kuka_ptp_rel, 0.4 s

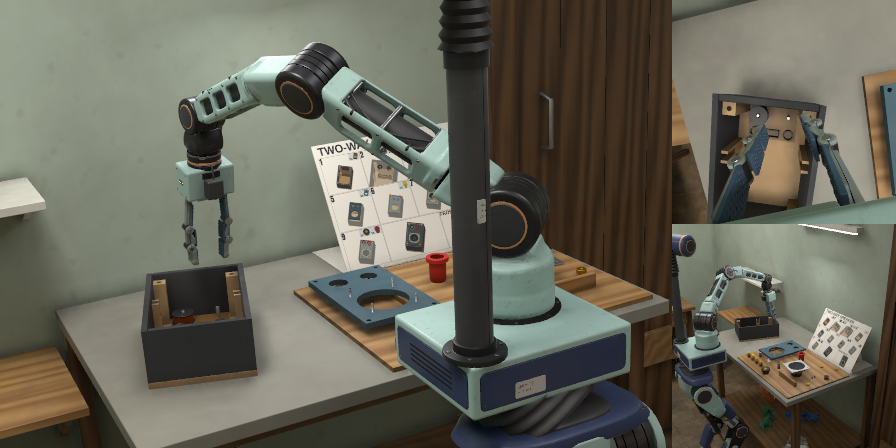R joints -45 53 -35 65 27 60 8, 637 284 160, 17 1 -99, 7 -100 0, 50. Torso joints 355. Base. Camera -1165 812 796, 87 -39 -31, -43 -90 -7

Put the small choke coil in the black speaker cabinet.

PTP_REL {A1 3.70, A2 -6.00, A3 -2.35, A4 13.92, A5 1.63, A6 -5.55, A7 -6.07}
SET_torso({t1 0.9})
